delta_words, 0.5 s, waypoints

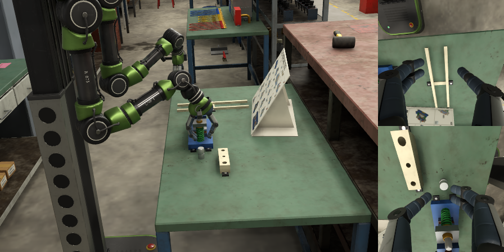R 3 723 1498, 0 100 0, -100 0 -1, 37, tips 0 -27 145, 12 27 147, -12 26 146. L -88 681 2034, 0 100 0, 18 0 98, 65, tips 0 42 145, 12 -40 146, -12 -40 146. Base. Camera 822, -3 41 91, 100 6 0

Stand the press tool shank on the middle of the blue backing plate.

R left 7 down 58 away 1 cw 1t500500500i500500500m500500500 L right 0 open 1t500500500i500500500m500500500 B500500500
